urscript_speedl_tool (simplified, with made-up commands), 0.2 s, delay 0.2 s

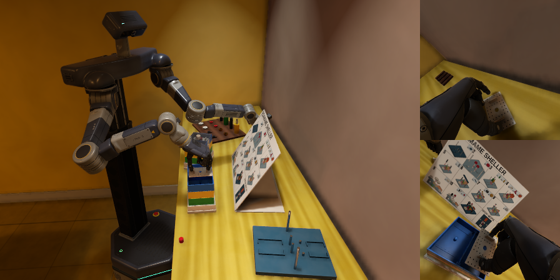R -49 603 925, 0 100 1, 100 0 8, 34, tips 15 12 124, 15 77 125, 6 45 63, -10 43 56, -22 42 51. L 315 752 1451, 20 97 -13, -55 0 -84, 46, tips 15 -5 124, 15 -89 126, 6 -43 74, -10 -40 66, -22 -40 59. Base. Camera 795, -1 46 89, 100 2 0

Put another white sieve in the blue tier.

right: speedl(in_tool([0.001, -0.001, 0.014, 0.00, 0.00, 0.00]), a=5)
right: rq_move(205)
right: set_thumb([0.000, 0.000, 0.000])
right: set_index([0.000, 0.000, 0.000])
right: set_middle([0.000, 0.000, 0.000])
right: set_ring([0.000, 0.000, 0.000])
right: set_little([0.000, 0.000, 0.000])
left: speedl(in_tool([0.000, -0.001, 0.000, 0.00, 0.00, 0.00]), a=5)
left: rq_move(131)
left: set_thumb([0.000, 0.000, 0.000])
left: set_index([0.000, 0.000, 0.000])
left: set_middle([0.000, 0.000, 0.000])
left: set_ring([0.000, 0.000, 0.000])
left: set_little([0.000, 0.000, 0.000])
set_base([0.000, 0.000, 0.00])
